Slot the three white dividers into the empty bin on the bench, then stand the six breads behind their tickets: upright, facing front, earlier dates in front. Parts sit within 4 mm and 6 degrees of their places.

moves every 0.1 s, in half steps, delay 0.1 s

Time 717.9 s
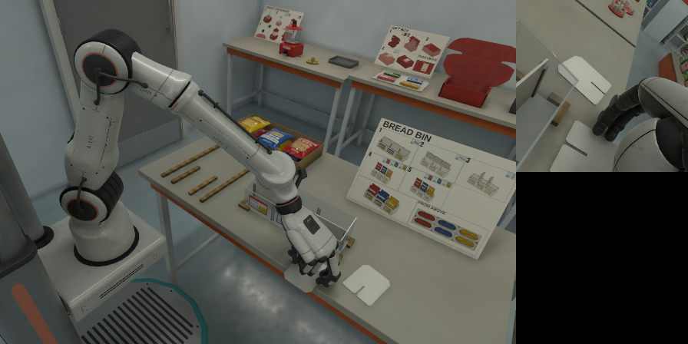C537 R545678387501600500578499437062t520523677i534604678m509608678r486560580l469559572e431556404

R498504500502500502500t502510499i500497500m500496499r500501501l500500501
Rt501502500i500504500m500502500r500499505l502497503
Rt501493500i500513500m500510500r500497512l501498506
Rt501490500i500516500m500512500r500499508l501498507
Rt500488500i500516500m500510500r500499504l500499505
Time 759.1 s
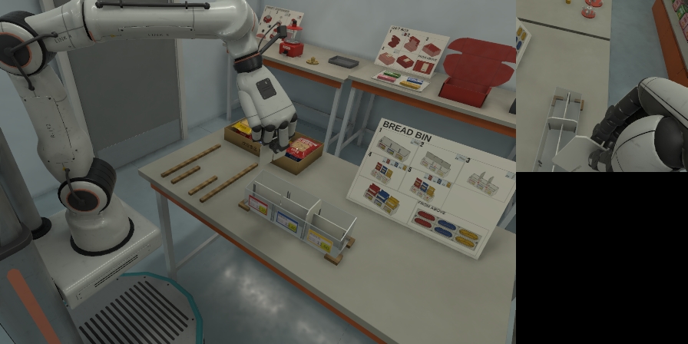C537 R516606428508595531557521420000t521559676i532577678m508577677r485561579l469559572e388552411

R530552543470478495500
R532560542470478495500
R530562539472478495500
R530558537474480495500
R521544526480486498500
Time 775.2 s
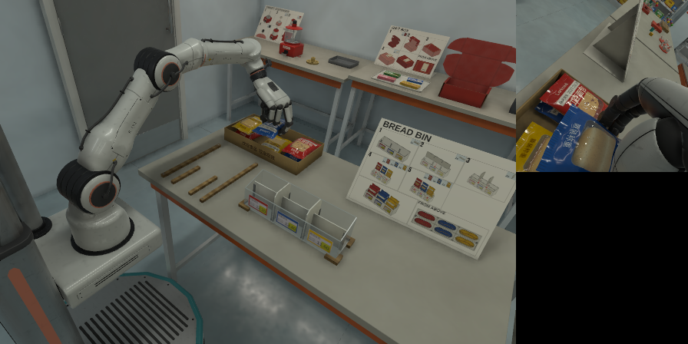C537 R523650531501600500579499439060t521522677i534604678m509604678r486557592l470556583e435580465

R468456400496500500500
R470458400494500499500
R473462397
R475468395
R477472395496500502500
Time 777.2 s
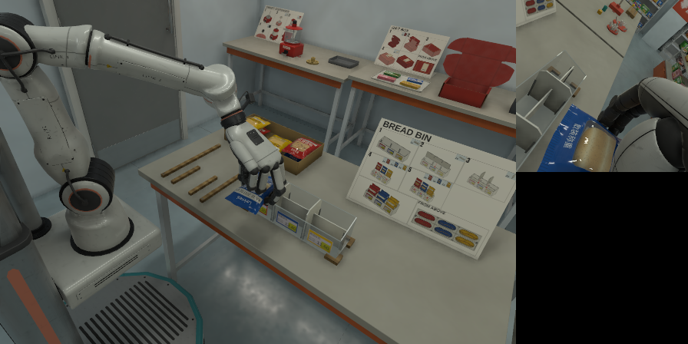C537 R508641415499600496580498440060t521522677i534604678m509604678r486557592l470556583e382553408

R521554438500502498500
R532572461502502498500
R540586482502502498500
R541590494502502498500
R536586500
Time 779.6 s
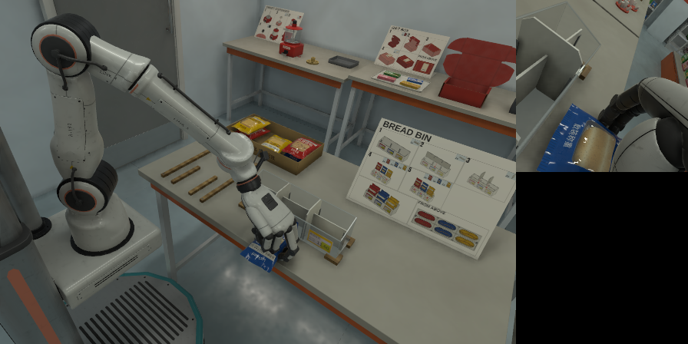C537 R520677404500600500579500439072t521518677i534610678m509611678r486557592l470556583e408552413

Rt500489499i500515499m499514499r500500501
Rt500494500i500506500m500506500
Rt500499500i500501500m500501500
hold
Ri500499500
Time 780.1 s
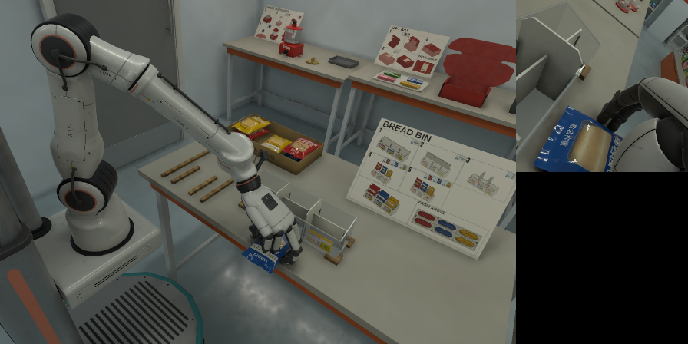C537 R520677404500600500579500439098t521507677i534626678m509627678r486557594l469556585e408552413

Rm500499500
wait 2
R500478500t500497500i500503500m500503500
R500454502
R497430514498498500500i500502500
R493418527
R489412547496500502500
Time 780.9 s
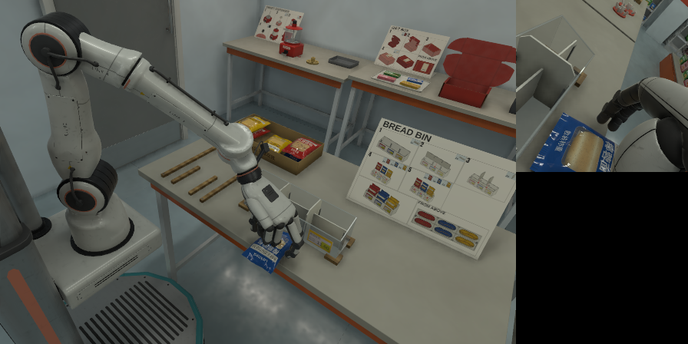C537 R520668405501600500579499439103t521504677i534629678m509629678r486557594l469556585e402552413

R485412563496500502500
R486420573496498502500
R490424577496498502500
R495432582496498504500
R501442585498498504500
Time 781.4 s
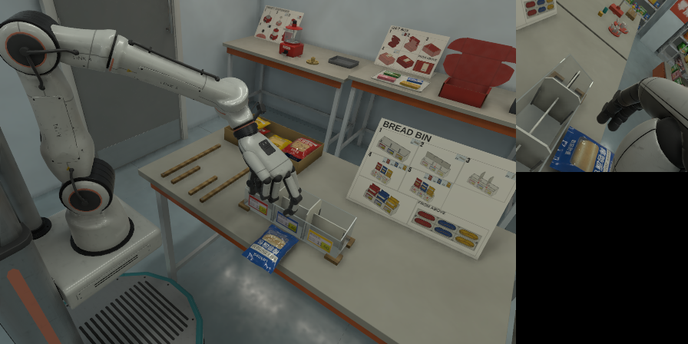C537 R516645421502600495579496439104t521504677i534629678m509629678r486557594l469556585e392552411

R508452591498498502500
R514460598
R519470603500500502500
R523476605500500502500
R525484605
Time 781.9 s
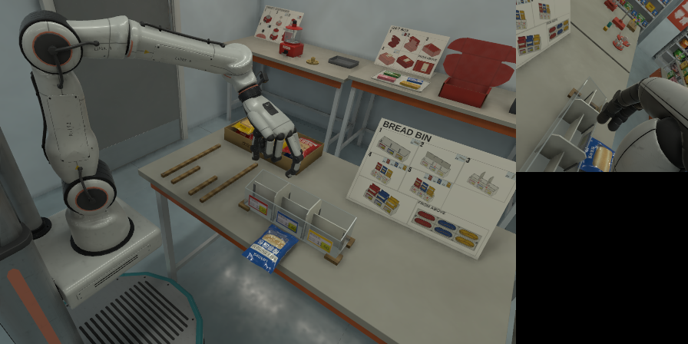C537 R518632446502600492579494440104t521504677i534629678m509629678r486557594l469556585e401552415

R529488606
R533496602
R535502602
R536508600504500500500
R537514601
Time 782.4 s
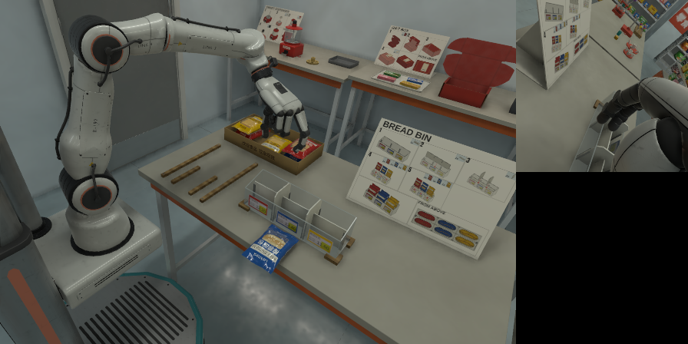C537 R526630474501600492579494439104t521504677i534629678m509629678r486557594l469556585e418556430

R540522595504500498500
R543528591506500499500
R547534588
R547542584506500499500
R550548580506500499500
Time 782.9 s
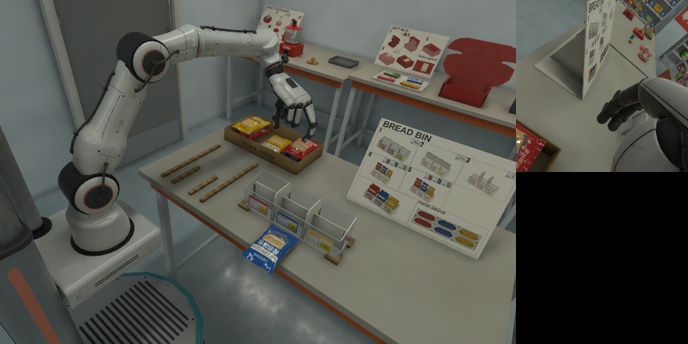C537 R537636500500600494579496439104t521504677i534629678m509629678r486557594l469556585e434568448

R550550578508500499500
R547548571
R543542565506498499500
R533534550
R524524535504500498500
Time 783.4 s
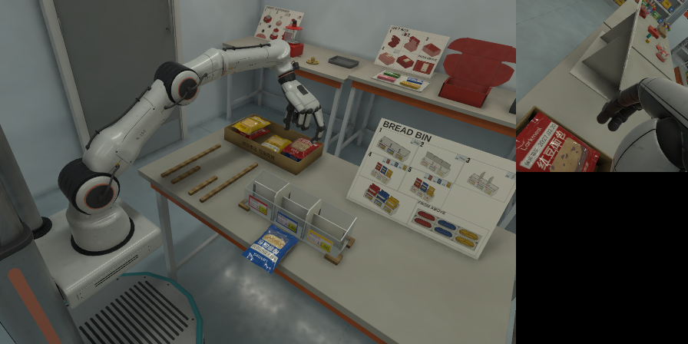C537 R549648521499600498579499438104t521504677i534629678m509629678r486557594l469556585e449590465

R514512518
hold
hold
R500498498502500500500
hold
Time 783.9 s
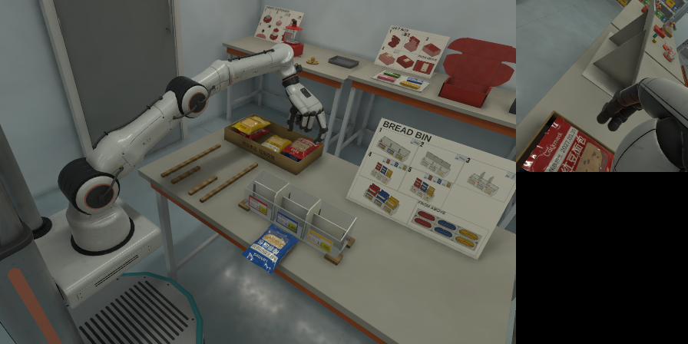C537 R553652526500600499579500438104t521504677i534629678m509629678r486557594l469556585e453600469

hold
R485506510
R471514525
R458526538500502498500
R453536541
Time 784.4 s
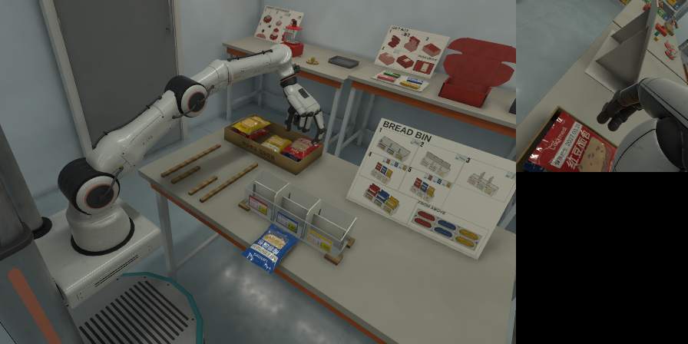C537 R550654529499600500579500438104t521504677i534629678m509629678r486557594l469556585e451600470

R465540528
R483536510
R483520508
R472508519m500499500
R465502526
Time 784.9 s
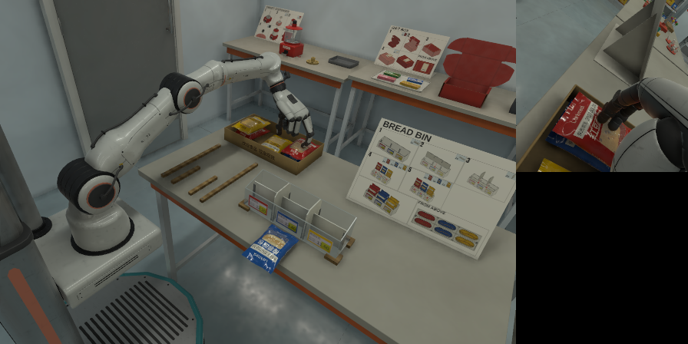C537 R543663536501600500578499438105t521504677i534630678m509630678r486557594l469556585e448598473

R465504524
R476504516m499497501
R485498508i500498501
R496484500
R507472491i500498500m500498500
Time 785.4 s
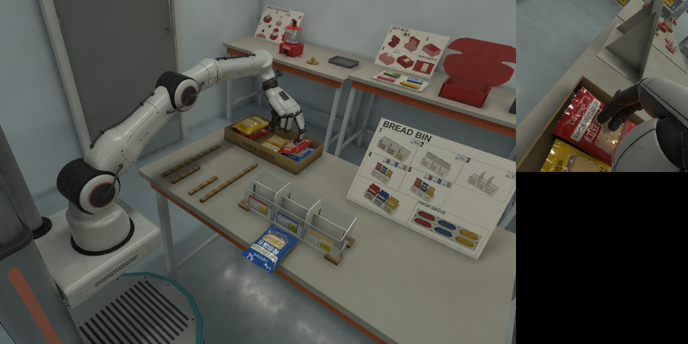C537 R536662541502600499578498438104t521504677i534630678m509630678r486557594l469556585e445599475

R531482471
R553496455
R553502453i500501500m500501500
R540502466
R520512480i500501500
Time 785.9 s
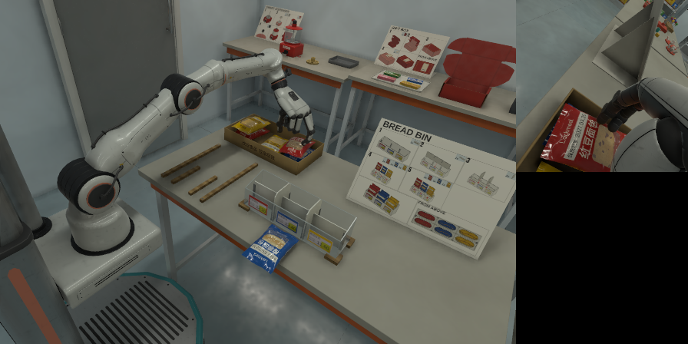C537 R545660534500600500578500438103t521504677i534628678m509628678r486557594l469556585e449599472

R505526492
R498534498
R498532500
R498522500
R498512500
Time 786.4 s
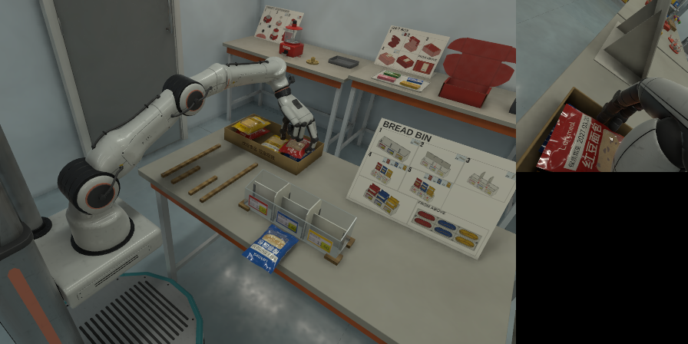C537 R548666532500600500578500438104t521504677i534629678m509629678r486557594l469556585e450599471

R498506498m501500500
hold
hold
hold
hold
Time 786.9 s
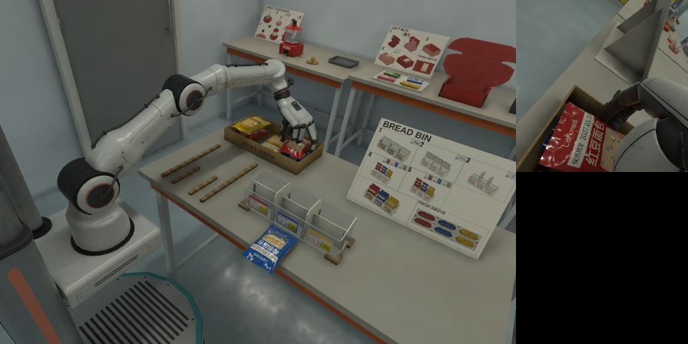C537 R548668532501600499578499438104t521504677i534629678m509629678r486557594l469556585e450599471

Rt500504500i500496500m500496500
Rt500510500i500490500m500490500
Rt500512500i500488500m500488500
Rt500504500i500497500m500494500
Rt500507500i500496500m500497500r500500499l501500499
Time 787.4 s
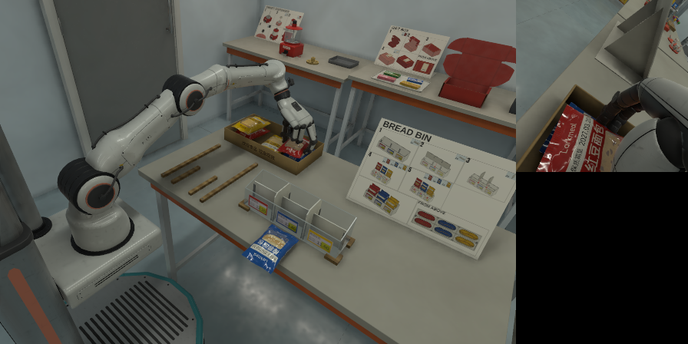C537 R548668532501600499578499438085t521514677i534619678m509620678r486557594l469556585e450600471

R498498500t501521498i499489499m499490498r500500496l501500496
Rt502535495i499482499m499483497
Rt502534494i499481498m499481497r500500496l501500496
Rt501523495i499484498m500484498r500500496l501501496
Rt500510499i500488499m500489500r500500496
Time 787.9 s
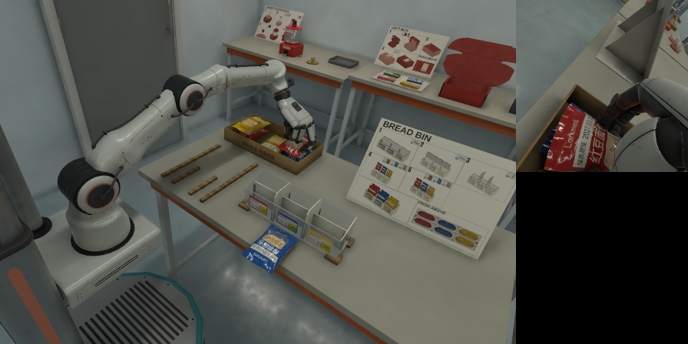C537 R548668532500600500578500438046t523540674i533607677m508607676r486557589l470556580e450600471

Rt499501501i500493500m500494501r500501496l500501497
Rt499498501i500496500m500497500r499501496l500501497
Rt499500500m500496500r499501496l500501497
Rt500502500i500496500m500497500l500501497
Rt500503500r500502499
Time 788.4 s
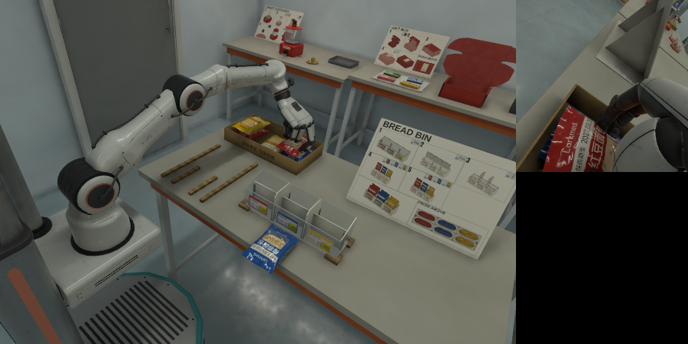C537 R548668532500600500578500438052t522531676i533604678m509605678r486558583l470558575e450600471

R498496498t500503500i500497500m500497500r500502501l500500501
R498486498m500497500r500501503l501499503
R500474498t500505499m500498499r500499504l501498504
R500454498t500505499r500499505l501498504
R498444498m500497499r500499504l500499504
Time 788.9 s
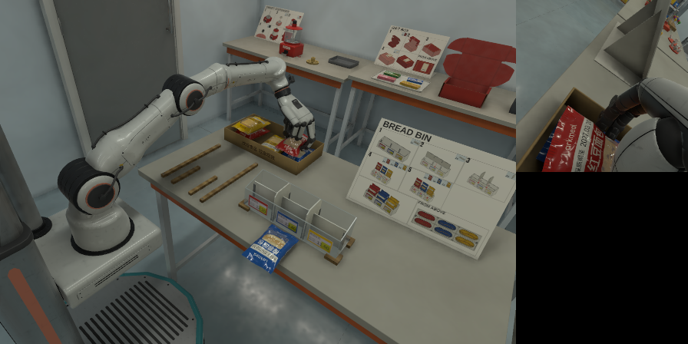C537 R548665532500600500578500438058t521526677i534605678m509606678r486558586l470557578e450599471

R498450498i500497500r500500503
R498470498r500500502l500500502
R500486498r500500502l501500502
hold
Ri500497499r500499502
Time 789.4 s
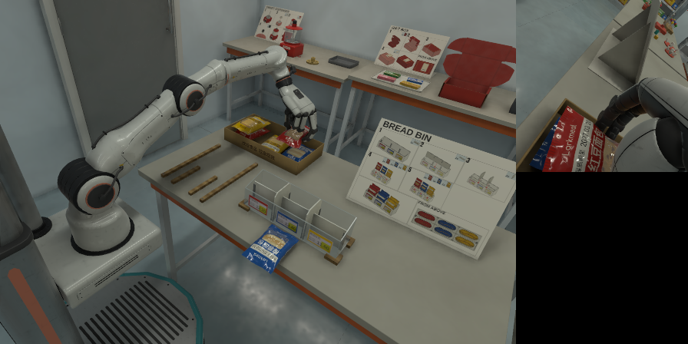C537 R548656532500600500578500438060t521525677i534605679m509607678r486558590l470556582e450600471

hold
hold
Rt500506500
Rl500500501
hold
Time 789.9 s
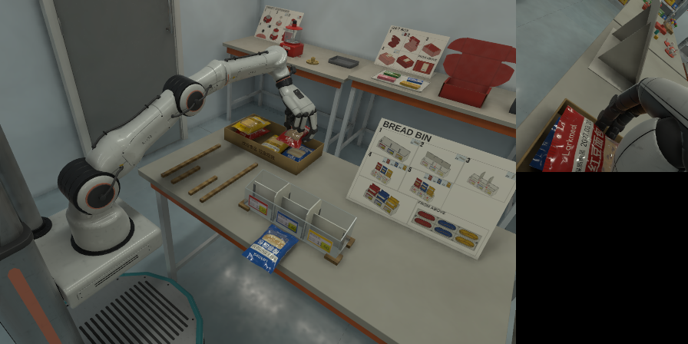C537 R548656532500600500578500438060t521524677i534605678m509607678r486557592l470556582e450600471

hold
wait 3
R482490498500492500500
R464480498498484500500
R442468498496474500500
R428466498496466500500
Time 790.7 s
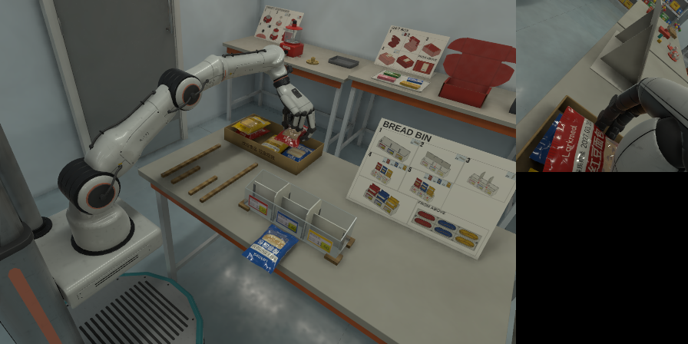C537 R544654532500600499582500443061t521524677i534605678m509606678r486557592l470556583e447592469

R420464497496464500500
R418466499496464502500
R416474499496464502500
R410478498496464502500
R406484498496464502500
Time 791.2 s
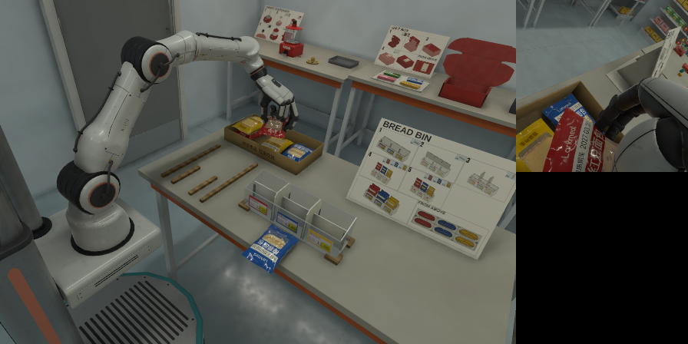C537 R523647531501600495596497473061t521524677i534605678m509606678r486557592l470556583e429570456

R404488498498464502500
R400494497498464504500
R398498497498464504500
R398504497500464504500
R396508497502464504500
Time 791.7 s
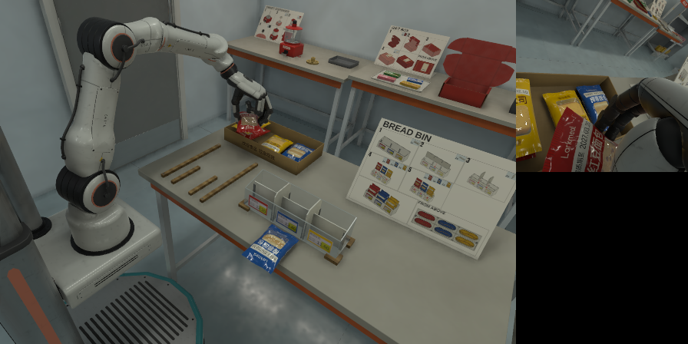C537 R497645531503600492600497508061t521524677i534605678m509606678r486557592l470556583e413558440

R396512497502464504500
R396516497502464504500
R396522495501464506500
R398528495503464506500
R404534498503464506500
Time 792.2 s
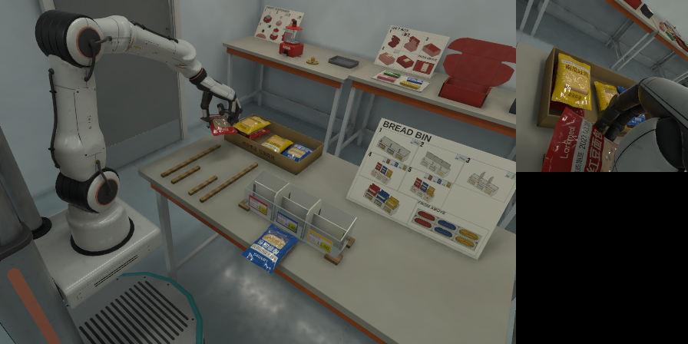C537 R468650530504600494591499542061t521524677i534605678m509606678r486557592l470556583e402553424

R406542498503464506500
R410550496505464507500
R414554497507464507500
R424554498505468507500
R440554498503476506500
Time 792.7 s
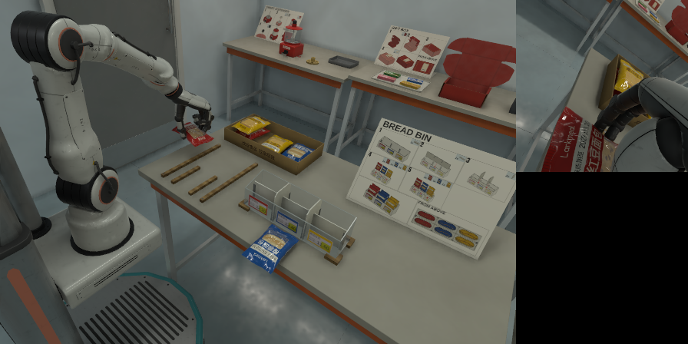C537 R442662529503600498571499571061t521524677i534605678m509606678r486557592l470556583e398552415

R464552498504486504500
R486546499504494504500
R496536500
R502522500500500502500
R502508500
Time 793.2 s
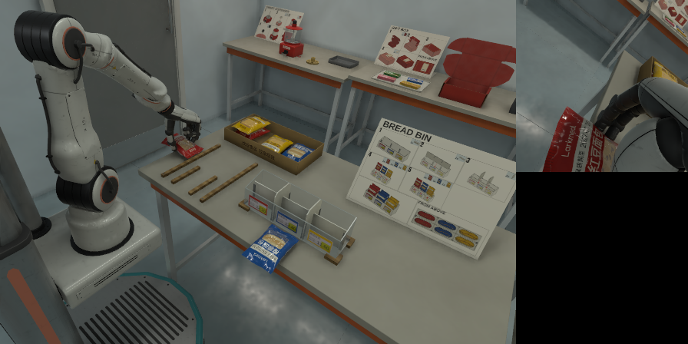C537 R433675529500600500561500579061t521524677i534605678m509606678r486557592l470556583e399552418

hold
hold
hold
R500500498
hold
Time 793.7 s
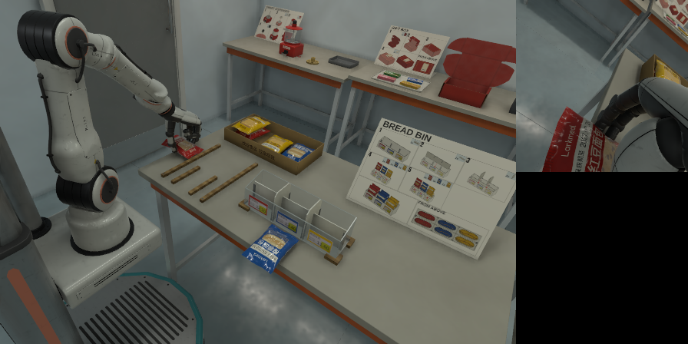C537 R433677529500600500561500579061t521524677i534605678m509606678r486557592l470556583e399552419

hold
Rt500503499i499500500m500501500
Rt500494500i500510500m500509500r500500501
Rt500485500i500518500m500517500r500500502l500499501
Rt500486499i500517499m500516499
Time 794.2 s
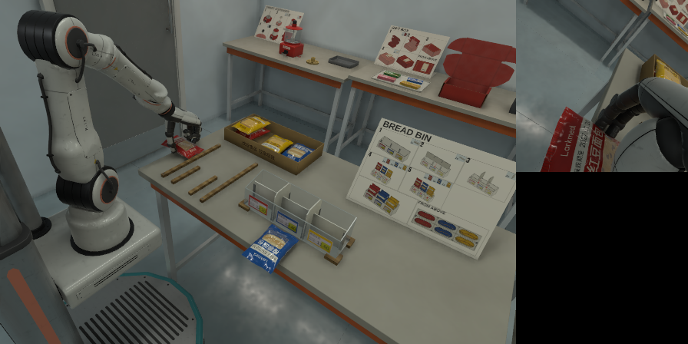C537 R433677529500600500561500579073t521518677i534613678m509614679r486557592l470556583e399552419

Rt500489499i500512499m500512499
Rt500495500i500504500m500505500
Rt500499500m499500500
Rm500498500
hold
hold
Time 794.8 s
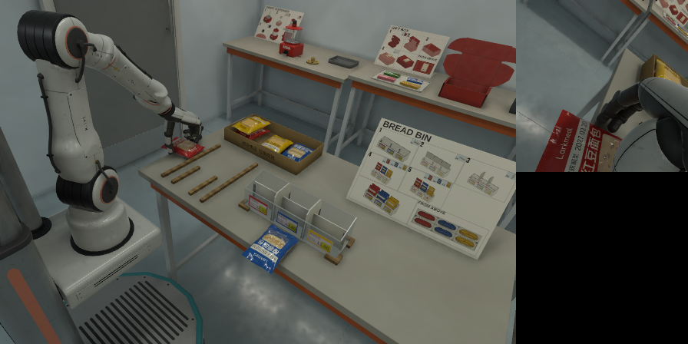C537 R433677529500600500561500579098t521507677i534626678m509626678r486557594l470555584e399552419

hold
hold
R502498498
hold
R502500498
R502500498
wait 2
R500478500t500504500i500496500m500496500
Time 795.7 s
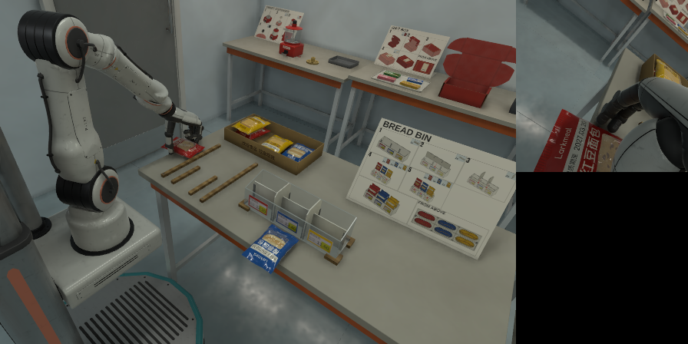C537 R433677529500600500561500579098t521507677i534626678m509626678r486557594l470555584e399552419

R500458500t500509500i500491500m500490500
R499444508496496498500t500512500i500488500m500488500
R498446518490490497500t500511500i500488500m500488500
R496462534482484496500t500510500i500488500m500488500
R495482544475478493500t500510500i500489500m500490500
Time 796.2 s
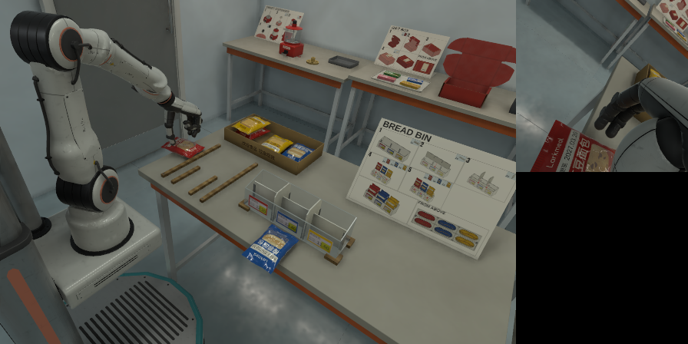C537 R433666531502600497559502581074t521518677i534614678m509613678r486557594l470555584e398552415

R495492550473474493500t500509500i500495500m500495500
R493494548473476493500t500501500i500498500m500498500
R491494543475476493500t501512498i499492499m500492498r500501497l501501498
R492496541475474493500t500502500i500499500m500499500r499500500l501500500
R490498535475476493500t501510499i499495499m500496499r500500499l500500499
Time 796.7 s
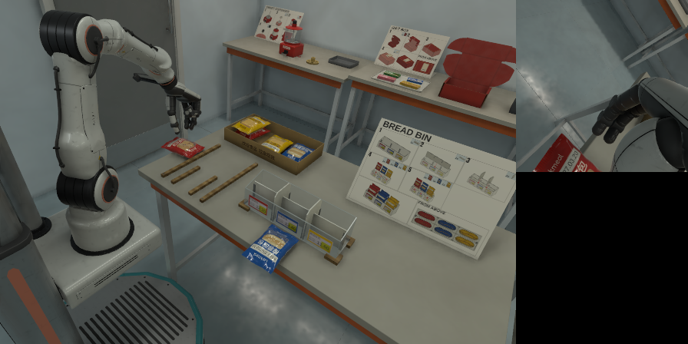C537 R432663542512596473541520589052t521529676i534603678m509602677r486557593l470555584e401555434

R488502533475476493500t500496501i500503500m500504501r500500502l500500501
R487504529474474495500r500500501l500500501
R485504525476476495500
R484506520474476495500
R482508516474476497500
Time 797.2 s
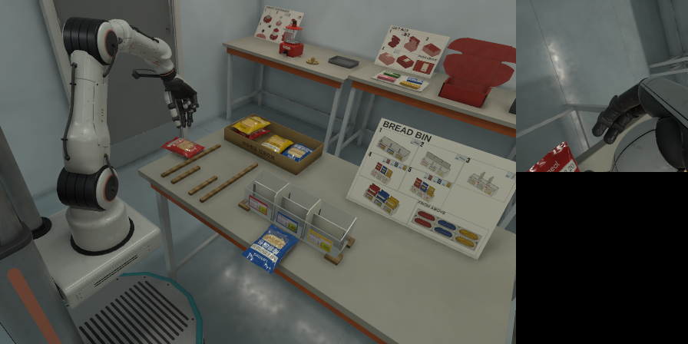C537 R429663550526585455522541589051t522531677i533602678m509603678r486557594l470555584e401561452

R482512514474474497500
R481512512474474497500
R479512510474476497500
R479514506474476499500
R480516502472476499500
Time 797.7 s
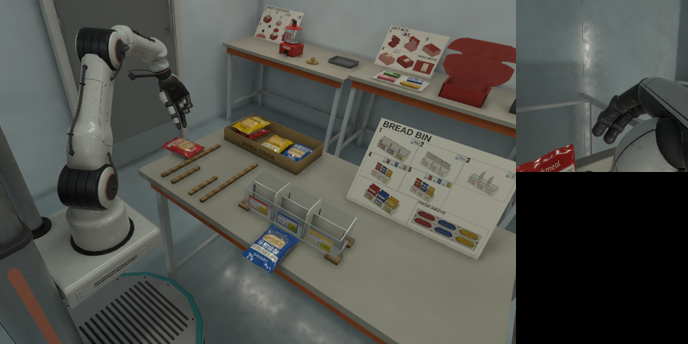C537 R425666554541571443503562579051t522530677i533602678m509603678r486557594l470555585e399570467

R478516500472476499500
R476518495474476499500
R477520489474476499500
R478522484472476501500
R476522481472476501500
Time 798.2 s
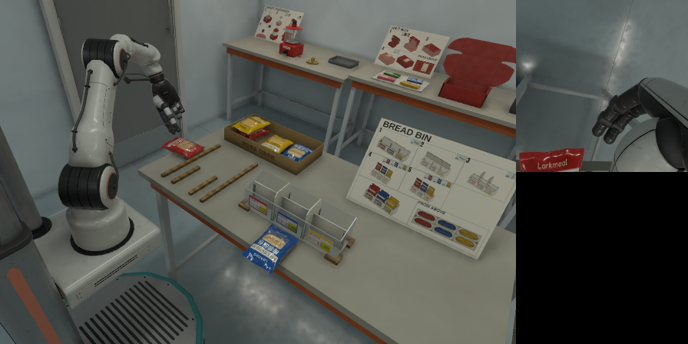C537 R419670554556555438488580559051t522530677i533602678m509603678r486557594l470555585e396580477

R475522475474476501500
R475524471474476503500
R477524469474478503500
R479524472476480501500
R482516478482486502500
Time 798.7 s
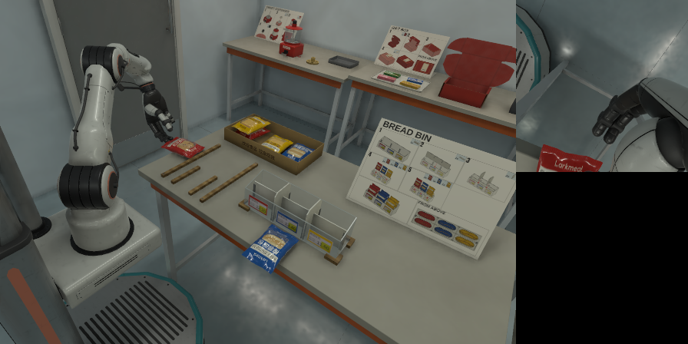C537 R414676547570540440476591532051t522530677i533602678m509603678r486557594l470555585e391586482

R488510485488490501500
hold
R498500496
hold
hold
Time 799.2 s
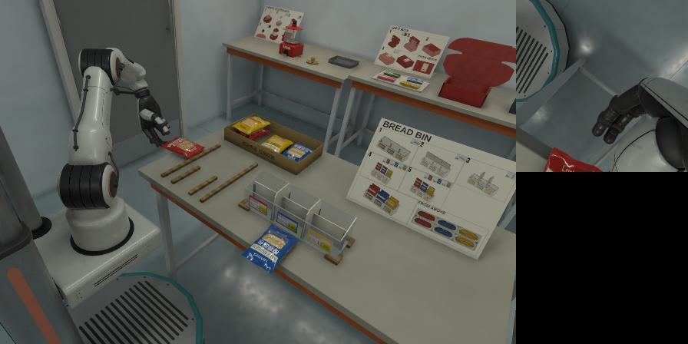C537 R411679545575534443473594521051t522530677i533602678m509603678r486557594l470555585e388588483

hold
hold
hold
R498496496
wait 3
R511498491500498500500
